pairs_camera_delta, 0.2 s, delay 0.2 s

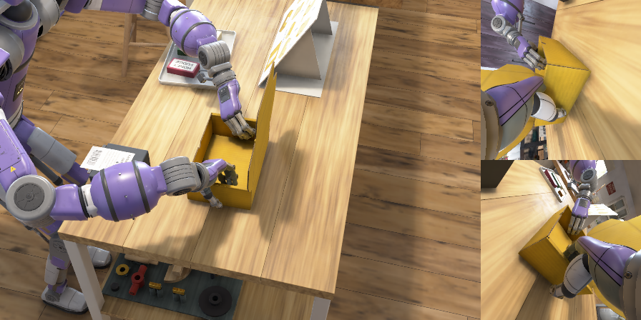R -46 82 1372, 38 65 66, 23 -76 61, 50, tips 15 16 124, 21 82 126, 4 79 125, -12 78 122. L 22 -85 1545, 64 62 45, 19 -70 69, 5, tips 17 -50 123, 21 -69 125, 4 -70 125, -12 -71 122. Base. Camera 1088, 1 -69 -72

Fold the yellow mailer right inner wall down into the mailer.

R: position x=+15 y=+15 z=+4 rotation rx=-5.1 ry=-0.8 rz=-1.4 grip=-4 thumb thumb_x=+0 thumb_y=+5 thumb_z=+0 index index_x=+0 index_y=+0 index_z=+0 middle middle_x=+0 middle_y=+1 middle_z=+0 ring ring_x=+0 ring_y=-5 ring_z=+0 | L: position x=+0 y=+8 z=+11 rotation rx=+0.7 ry=+2.1 rz=-1.7 grip=-5 thumb thumb_x=+1 thumb_y=-15 thumb_z=-8 index index_x=+0 index_y=+6 index_z=-2 middle middle_x=+0 middle_y=+4 middle_z=-1 ring ring_x=+0 ring_y=+3 ring_z=-1 | base forward=+0 left=+0 turn_left=+0.0
